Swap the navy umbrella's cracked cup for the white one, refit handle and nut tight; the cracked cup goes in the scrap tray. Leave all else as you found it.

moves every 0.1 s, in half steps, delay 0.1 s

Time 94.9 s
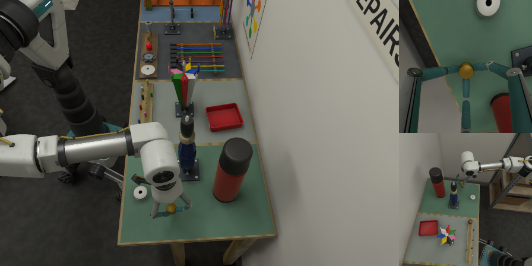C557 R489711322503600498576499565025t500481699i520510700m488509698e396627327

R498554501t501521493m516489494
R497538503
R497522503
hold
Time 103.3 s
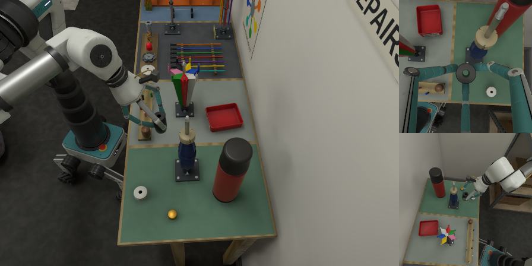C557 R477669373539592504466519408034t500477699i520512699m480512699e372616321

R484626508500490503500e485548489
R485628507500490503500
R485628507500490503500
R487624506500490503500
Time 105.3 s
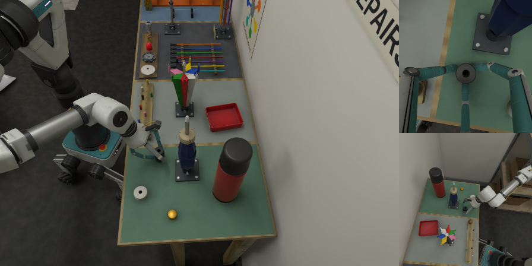C557 R473718374535593508475518405034t500477699i520512699m480512699e372632319

R498510504
R500498503t500514496i483487493m518489493
R498496501t500515496i481486493m519488493
hold
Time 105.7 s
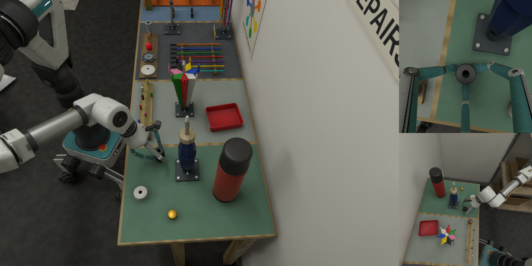C557 R473718374535593508475518405033t500477699i520511699m480511699e372632319

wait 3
R498498504t500514496i483488494m517489494
R498498504500502500500t500506499i492494498m508495498
Rt500499500i501500500m499500500
R498496504500504500500t500499500
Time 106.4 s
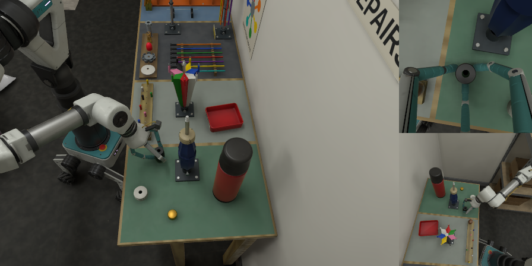C557 R473718374535593508474518405035t500476699i521512699m479512699e372632319

R498488504t500499500i501501500m499501500
R498472504t500498500i501501500m499501500
R500446503t500497500i503502500m497502500
R498422501t500490500i509505500m492505500
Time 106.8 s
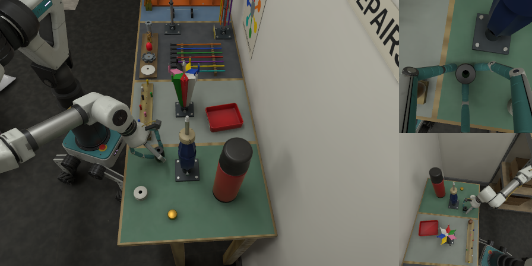C557 R473715374535593508473518406039t500474699i522513699m478513699e372631319

R497400503500502497500t500490500i509505500m491505500
R497384503501506494500e477464498
R497370503501508492500e472458497
R500364503502510490500
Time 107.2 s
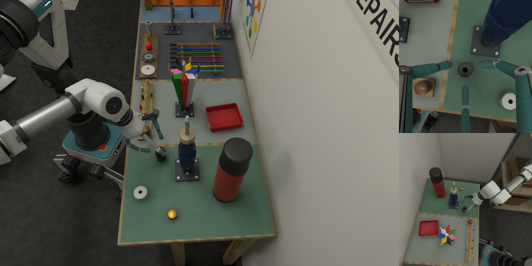C557 R473698374538592507471519406060t500463699i531518699m468518699e369625319

R501360502502512493500
R503362500502512496500
R507360499502512499500
R510360500500510500500e513448510
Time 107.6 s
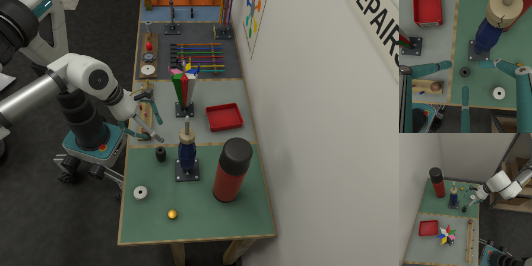C557 R474674374542591506466522409061t500463699i532518699m468518699e368618320

R517360499501510504500e528440516
R523360497501512507500e539432522
R535366492500512510500e554434528
R548378486499512514500e565434535
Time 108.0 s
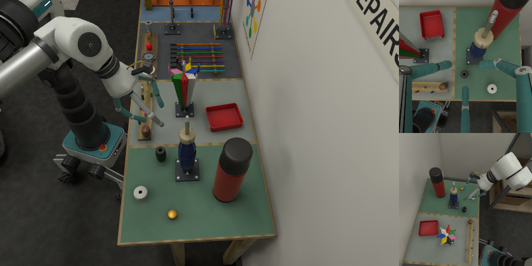C557 R477651373540592504459521411061t500463699i532518699m468518699e375606323

R565410478499510514500e577444540
R579448474497508515500e581458542
R588486469497508515500e583476541
R588514469497508515500
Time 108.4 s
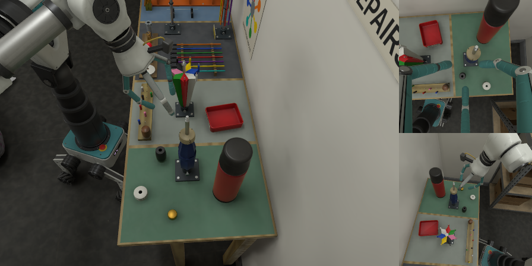C557 R488637368532595501453517414061t500463699i532518699m468518699e389597331

R566542477497508513500
R537564488
R512584495
R500592500
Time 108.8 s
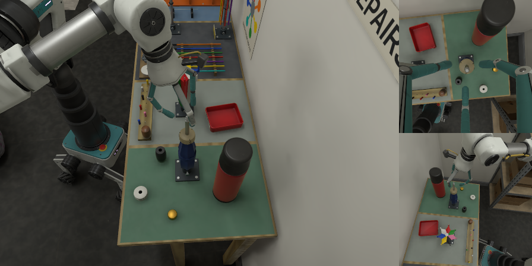C557 R498645364524597499448512415061t500463699i532518699m468518699e397600334

R498590501e490536482
R498584504500500500500
R498564504
R498544504
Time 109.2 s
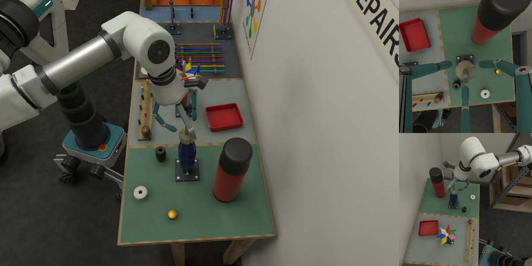C557 R498660364524597499448512416061t500463699i532518699m468518699e396606331

R498522504
hold
hold
hold
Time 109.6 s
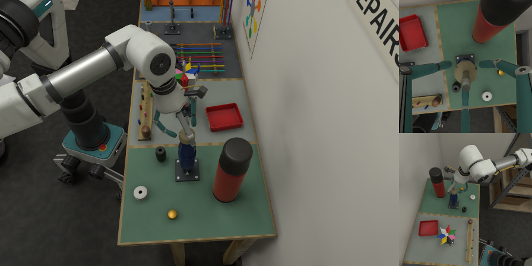C557 R498665364524597499448512416061t500463699i532518699m468518699e396607331

R500496500t500502500i498499500m502499500
R500496500500498500500t500508500i493496500m507496500
R500498500t500511500i490494500m510495500
R498498501500496500500t500501500i498499500m502499500
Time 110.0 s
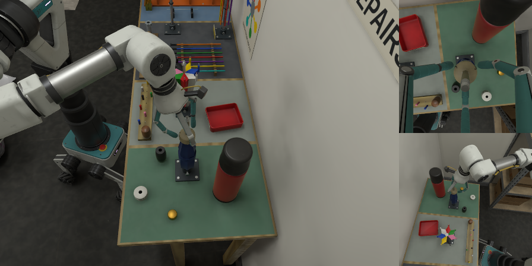C557 R498665364524597499448512415046t500471699i526515699m474515699e396607331

Rt500507499i490494498m510494498
R500498503500496500500t500515496i481489494m519489494
R500496503t500521494i474485491m526485491
R500496503500496500500
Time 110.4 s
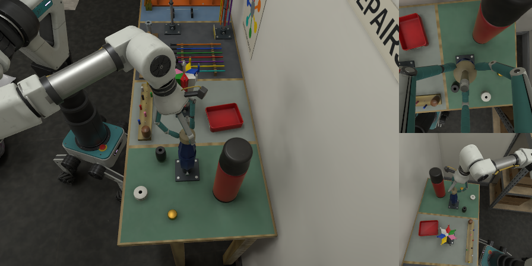C557 R499665363524597500450512414041t500473698i523514699m477514699e396608331

R498486504
R497474503
R498450504
R498428504
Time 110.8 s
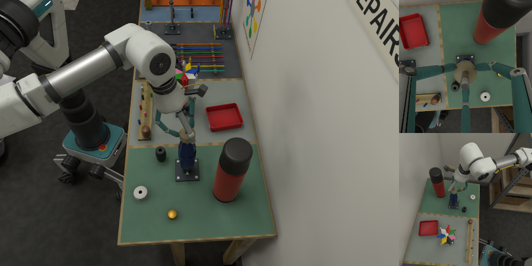C557 R498661364524597500451513414041t500473698i523514699m477514699e396606331

R500412503
R498404504e506462516
R497402503e505458519
R499404506499500498500e507458521
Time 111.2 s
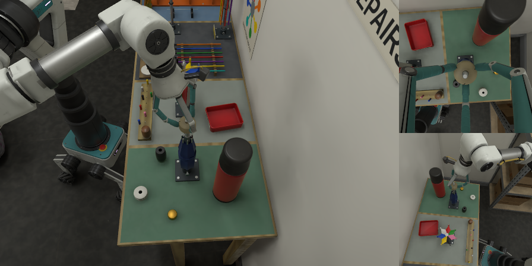C557 R499646363524597501451513414041t500473698i523514699m477514699e397600334

R507418518499496496500
R518436534499490493500
R535458559500484487500
R552476582500482484500
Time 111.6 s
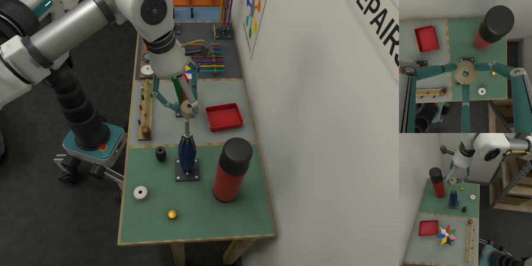C557 R502634368528596502456514411041t500473698i523514699m477514699e400595337

R563494598500478482500
R566508606500478482500e543504527
R564528606499476483500
R563544601499478486500
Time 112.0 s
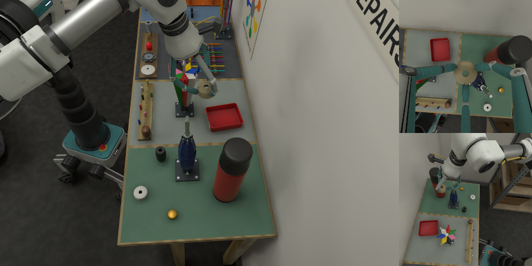C557 R514635385537593506470518406041t500473698i523514699m477514699e408595343

R558566592498478488500
R554580585496478493500
R548592577495476494500e549540525
R543598571493476498500e550540529
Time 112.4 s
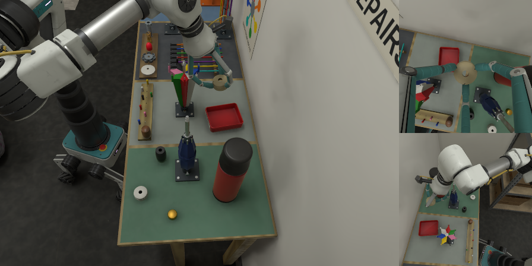C557 R524648400541591509483517403041t500473698i523514699m477514699e417601348

R538606562494476502500e548542530
R534612554492478506500t500518495i476484491
R532616549493478511500
R530618546491478515500
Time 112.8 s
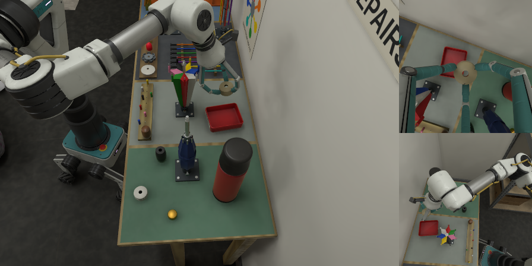C557 R530667410536593510497512401041t500473698i523514699m477514699e426608354

R529618541491478518500
R526620538491476520500e557554567
R524622535491476523500e559556578
R523620531492476525500e554560585
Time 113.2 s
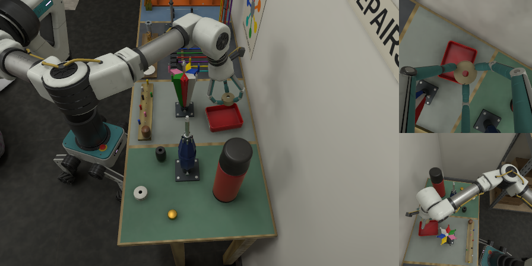C557 R535689417523597510510508401041t500473698i523514699m477514699e437617366

R520610528492480522500e550562586
R514596520494484518500e538556575
R506570513496490511500
R501546507
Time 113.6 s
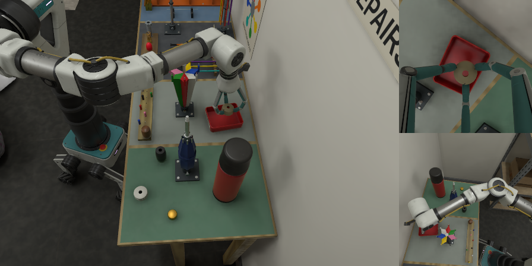C557 R537707420510599508519506402041t500473698i523514699m477514699e444626379

R498522504
R498508501
hold
hold
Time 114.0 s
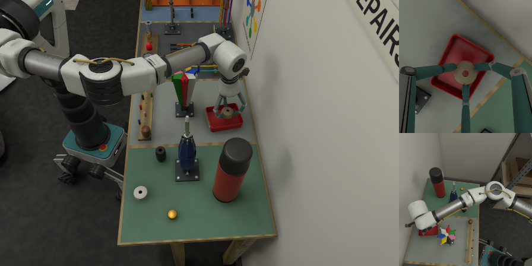C557 R537710420509599508520506402041t500473698i523514699m477514699e445628380

hold
R498506501
R500514503t500517496m524484491
R500532503
R500542503
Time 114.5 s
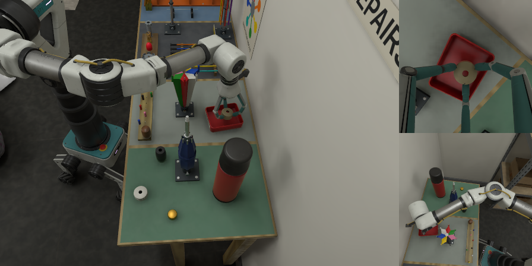C557 R537713420509599508520506402041t500473698i523513699m477513699e445630380

R498544501
R498538501
R497530503
R497522503
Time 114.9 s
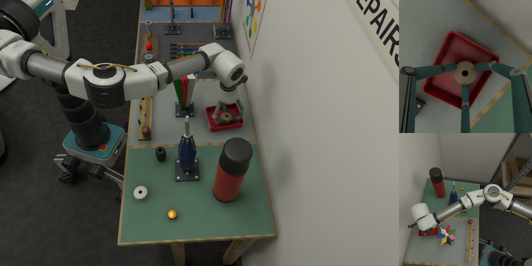C557 R537720420509599508520506402041t500473699i523513699m477513699e445634381

hold
hold
hold
R500498503500500500500
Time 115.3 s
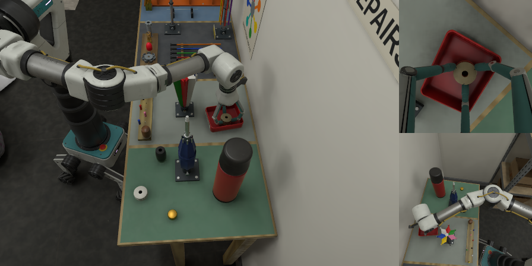C557 R537721420510599508520506402041t500473699i522513698m477513699e445635380

hold
hold
hold
R498498501
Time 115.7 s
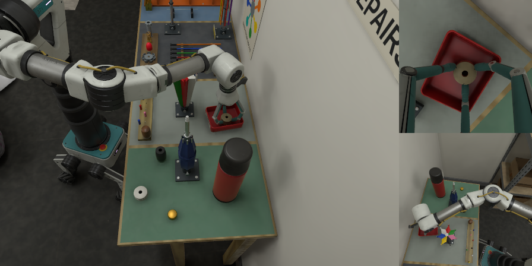C557 R537721420510599509520506402041t500473699i522513698m477513699e445635380

R498498501500500500500
hold
Rt500519495i478485492
hold
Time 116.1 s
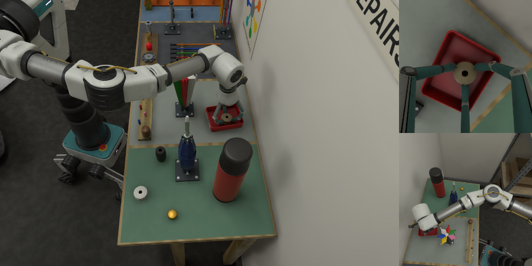C557 R537721420510599509520507402041t500473699i522513698m477513699e445635380

R497502503t500509498i488492497m513493496
R497506503498502501500t500499500i499500500m500499500
R497508503i501500500m499500500
Rt500499500i501501500m499501500
R497504503498502501500t500498500i501501500m499501500
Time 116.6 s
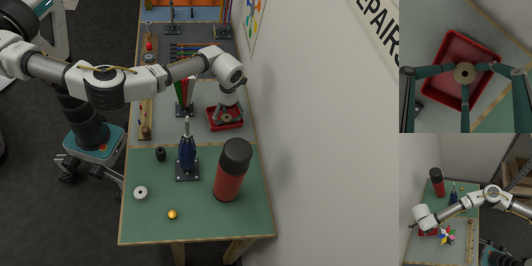C557 R537721420510599508519506402045t500471699i524514699m475514699e445635380

R497502503498504501500t500498500i502501500m498501500
R497494503t500495500i505503500m495503500
R496482501500502500500
R494460499t500498501
